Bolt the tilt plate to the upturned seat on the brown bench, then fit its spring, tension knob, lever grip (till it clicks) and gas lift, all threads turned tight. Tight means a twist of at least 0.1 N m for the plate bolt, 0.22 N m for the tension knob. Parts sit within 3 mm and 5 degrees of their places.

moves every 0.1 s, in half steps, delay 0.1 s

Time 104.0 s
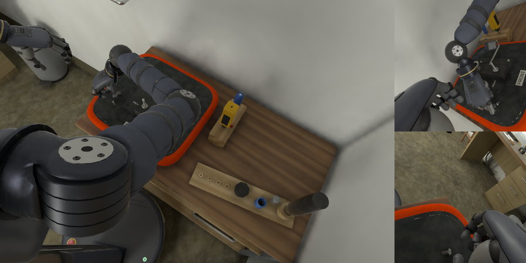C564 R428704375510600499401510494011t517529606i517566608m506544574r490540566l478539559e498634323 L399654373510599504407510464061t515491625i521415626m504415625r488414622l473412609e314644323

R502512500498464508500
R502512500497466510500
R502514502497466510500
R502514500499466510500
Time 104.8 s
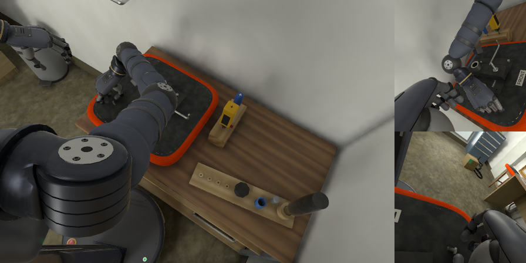C564 R428710375495600497415494447011t517529606i517566608m506544574r490540566l478539559e483635329 L399654373510599504407510464061t515491625i521415626m504415625r488414622l473412609e314644323

hold
R502500500
hold
R500504500
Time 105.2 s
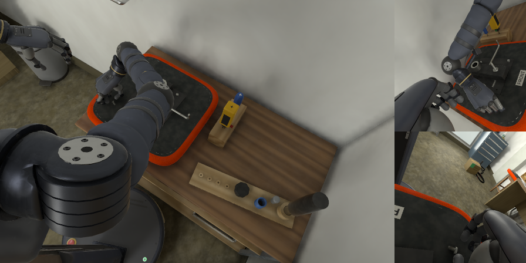C564 R428710375495600496417494445011t517529606i517566608m506544574r490540566l478539559e481634329 L399654373510599504407510464061t515491625i521415626m504415625r488414622l473412609e314644323

R500514500
R500522498500502498500
R500518498
R498512500
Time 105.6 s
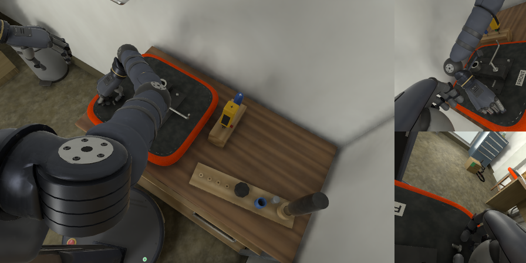C564 R428714375496600496416494445011t517529606i517566608m506544574r490540566l478539559e479635329 L399654373510599504407510464061t515491625i521415626m504415625r488414622l473412609e314644323

hold
Rt500500501
hold
Rt500503500i501497499m500500498r500500498l501501499
Rm500500497r500500497l501501497
Ri501496499m500500497r500500497
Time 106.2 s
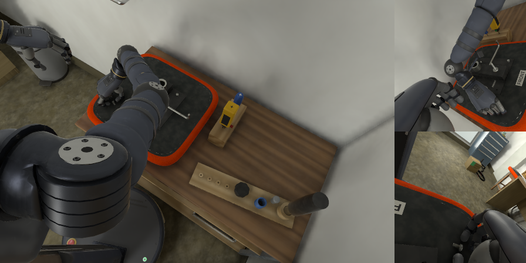C564 R428714375496600497416495446011t518529605i518566608m506544574r490540566l479539559e478635329 L399654373510599504407510464061t515491625i521415626m504415625r488414622l473412609e314644323

Rt500503500i500497499m500500497r500500497l500500498
Rm500500497r500500497l500500498
R500502498t500503500i500498500m500500497r500500497l500500498
Rm500500497r500500497l500501498
